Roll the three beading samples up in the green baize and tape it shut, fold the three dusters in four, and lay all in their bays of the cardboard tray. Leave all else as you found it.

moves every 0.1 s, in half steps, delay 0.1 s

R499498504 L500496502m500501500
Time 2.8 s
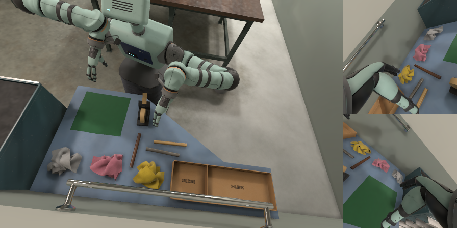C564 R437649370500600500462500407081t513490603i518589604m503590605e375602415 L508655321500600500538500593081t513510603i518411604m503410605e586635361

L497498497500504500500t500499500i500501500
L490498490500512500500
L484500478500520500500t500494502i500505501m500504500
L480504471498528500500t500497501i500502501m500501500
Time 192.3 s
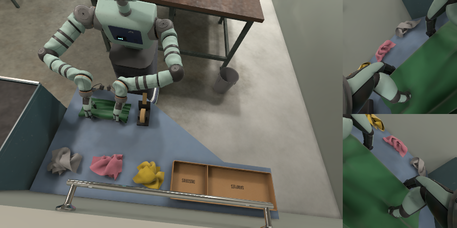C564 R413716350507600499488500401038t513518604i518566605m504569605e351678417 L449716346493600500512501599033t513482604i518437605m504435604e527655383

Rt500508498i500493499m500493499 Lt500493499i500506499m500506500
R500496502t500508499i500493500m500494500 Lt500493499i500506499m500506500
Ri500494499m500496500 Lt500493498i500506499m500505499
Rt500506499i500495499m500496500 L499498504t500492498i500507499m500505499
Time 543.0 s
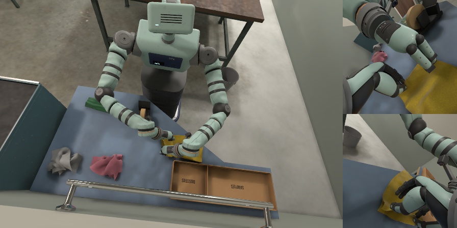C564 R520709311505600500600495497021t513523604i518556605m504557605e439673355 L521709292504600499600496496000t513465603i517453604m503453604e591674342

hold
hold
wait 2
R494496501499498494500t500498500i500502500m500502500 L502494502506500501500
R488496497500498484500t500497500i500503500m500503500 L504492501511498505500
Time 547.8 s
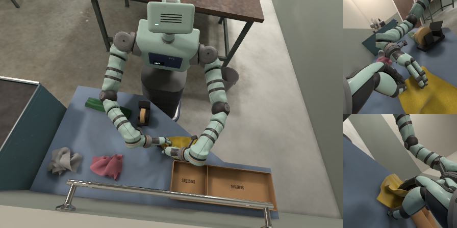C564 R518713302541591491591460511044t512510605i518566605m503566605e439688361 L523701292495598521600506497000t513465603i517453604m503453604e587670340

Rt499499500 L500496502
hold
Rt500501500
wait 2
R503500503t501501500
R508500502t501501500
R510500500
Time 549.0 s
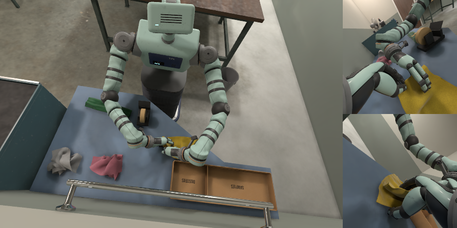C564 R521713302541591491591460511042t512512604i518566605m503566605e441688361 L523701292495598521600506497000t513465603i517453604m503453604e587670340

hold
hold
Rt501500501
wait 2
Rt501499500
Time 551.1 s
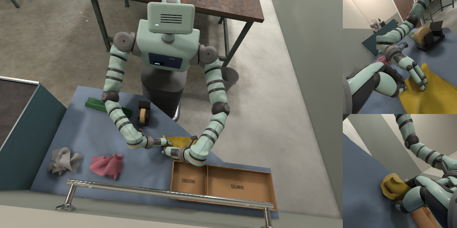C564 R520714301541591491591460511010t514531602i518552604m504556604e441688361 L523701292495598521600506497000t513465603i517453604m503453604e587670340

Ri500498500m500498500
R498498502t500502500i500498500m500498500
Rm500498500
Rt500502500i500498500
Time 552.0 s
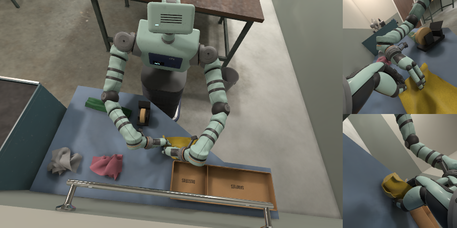C564 R520715301541591491591460511002t514535602i518549604m504551604e441688361 L523701292495598521600506497000t513465603i517453604m503453604e587670340

Rt500503499i499497499
hold
hold
Ri500496499m500499500
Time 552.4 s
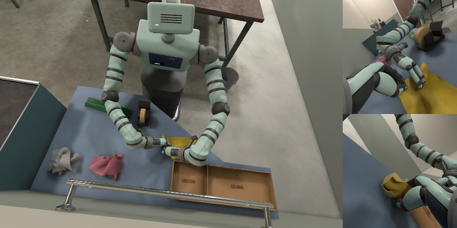C564 R520715301541591491591460511000t513536602i517548604m504549604e441688361 L523701292495598521600506497000t513465603i517453604m503453604e587670340

R499496504t500504499
R501494506498500502500
R502492511497502503500m500499500 L500496502
R504486511499506506500i500496499 L502494500
R508478512498506508500 L502492500
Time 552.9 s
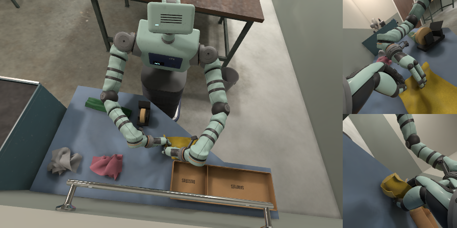C564 R520714303539591490592462510000t513536602i517548604m504549604e440688361 L523701292495598521600506497000t513465603i517453604m503453604e587670340

R511472515498506508500i500495499 L504490501500500498500
R511468513498506508500t500505498m500498499 L506488501
R514464511498506510500 L508484502498502498500
R518460510499508512500e502458480 L512478503497502495500
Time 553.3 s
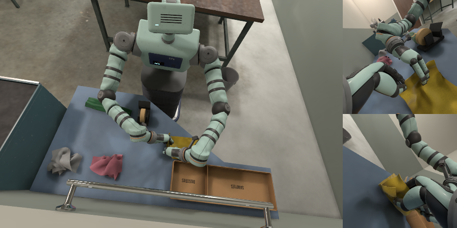C564 R522708305533594487595468506000t513536603i518548605m504548604e438685360 L524699291496598521600505497000t513465603i517453604m503453604e587668340

R525450508501508515500 L516468503497504495500
R529442507500508516500 L520456502497504497500
R529436508500508516500 L520446502497504495500
R523430507501508515500 L516440503497504495500
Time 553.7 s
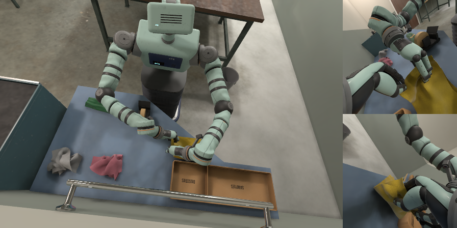C564 R528698306520597485598479500000t513536602i518548605m504548604e439674355 L528692291499598519600502494000t513465603i517453604m503453604e589664340

R513428507502506509500 L507438506498504498500
R503428507501504504500 L501434506498502498500
R496426507 L497428505
R496424507 L494424507
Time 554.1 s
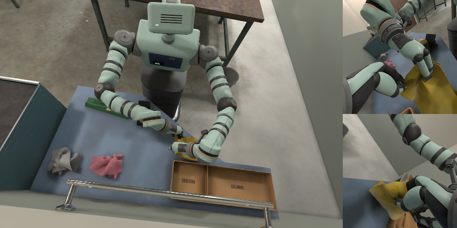C564 R530682307514598485599486495000t513536602i518547605m504548604e443661352 L530678292502598517600500492000t513465603i517453604m503454604e589656339

R494428507 L492428507
R490436506 L488436506
R480442506 L478442507
R468448507 L467448509
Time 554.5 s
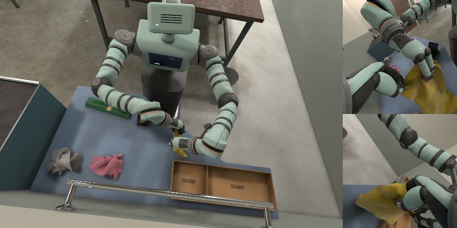C564 R528668308514598485599486495000t513536602i518547605m504548604e443652351 L528663292502598518600500492000t513465603i517453604m503454604e586647338

R455452508 L457452509
R451456510 L449458509
R457468509 L455468508
R470480508 L470480508
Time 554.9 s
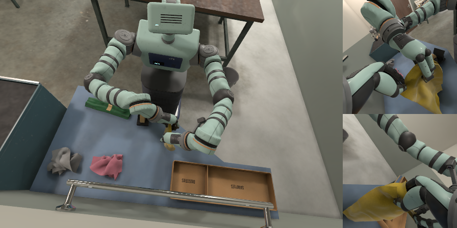C564 R519658309514598485599485495000t513536602i518547605m504548604e436646353 L518653294502598518600499492000t513465603i517453604m503454604e577639338

R485490505 L487490505
L497496503e484506498
hold
L501498504
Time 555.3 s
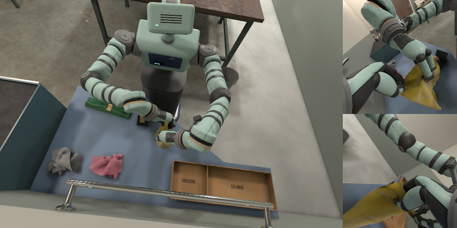C564 R516657309514598485599485495000t513536602i518547605m504548604e433646354 L515652294502598518600499492000t513465603i517453604m503454604e573638338

hold
hold
R500496502
hold
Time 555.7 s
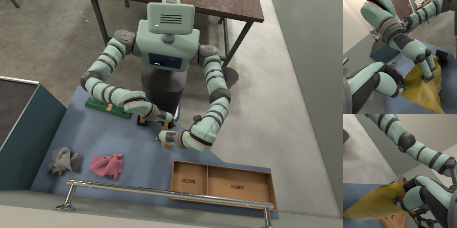C564 R516657309514598485599485495000t513536602i518547605m504548604e433646354 L515652294502598518600499492000t513465603i517453604m503454604e573638338

hold
hold
hold
hold
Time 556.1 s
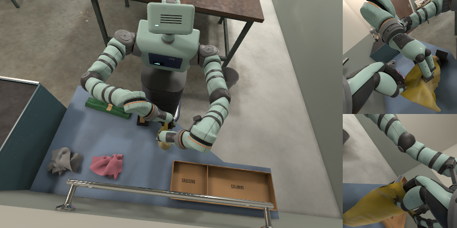C564 R516656309514598486599485495000t513536602i518547605m504548604e433646354 L515652294502598518600499492000t513465603i517453604m503454604e573638338

hold
hold
hold
hold
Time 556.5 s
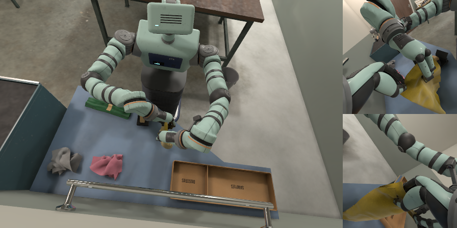C564 R516656309514598486599485495000t513536602i518547605m504548604e433646354 L515652294502598518600499492000t513465603i517453604m503454604e573638338

hold
hold
hold
hold
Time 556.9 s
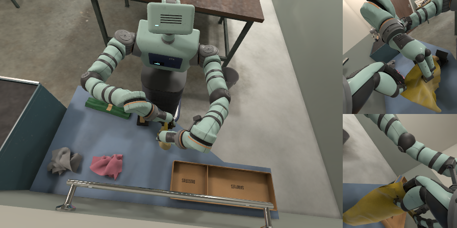C564 R516656309514598486599485495000t513536602i518547605m504548604e433646354 L515652294502598518600499492000t513465603i517453604m503454604e573638338

hold
hold
hold
hold
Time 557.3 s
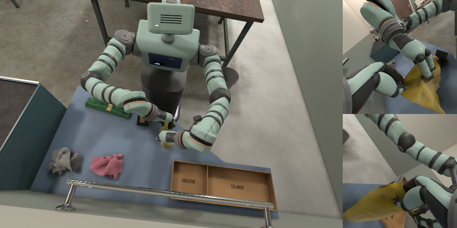C564 R516656309514598486599485495000t513536602i518547605m504548604e433646354 L515652294502598518600499492000t513465603i517453604m503454604e573638338

hold
hold
hold
hold
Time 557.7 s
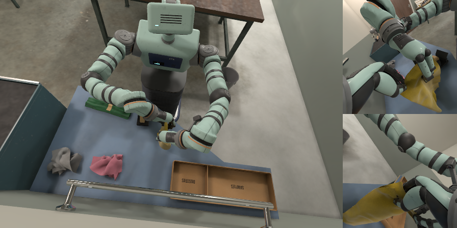C564 R516656309514598486599485495000t513536602i518547605m504548604e433646354 L515652294502598518600499492000t513465603i517453604m503454604e573638338

hold
hold
hold
hold
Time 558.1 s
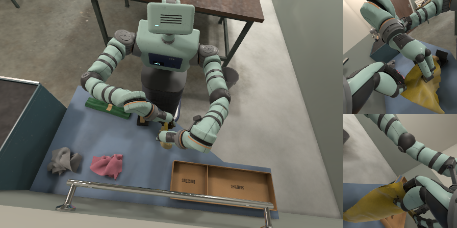C564 R516656309514598486599485495000t513536602i518547605m504548604e433646354 L515652294502598518600499492000t513465603i517453604m503454604e573638338

hold
hold
hold
hold
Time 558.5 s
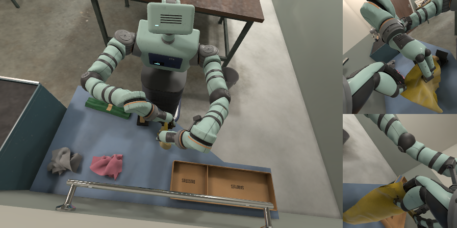C564 R516656309514598486599485495000t513536602i518547605m504548604e433646354 L515652294502598518600499492000t513465603i517453604m503454604e573638338

hold
R503496503 L503496503
R522498501 L522498501
R546498496 L546498498
R567500492 L567500492
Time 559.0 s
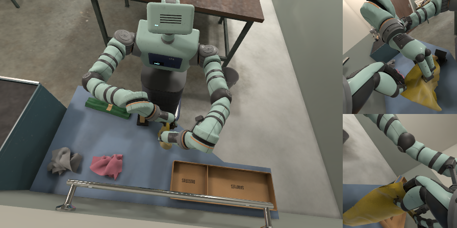C564 R519657309514598486599485495000t513536602i518547605m504548604e435645353 L518652293502598517600499492000t513465603i517453604m503454604e575638338

R579502493 L580502491
R577504493 L577504493
R569504495 L567504494
R558506497 L556506496
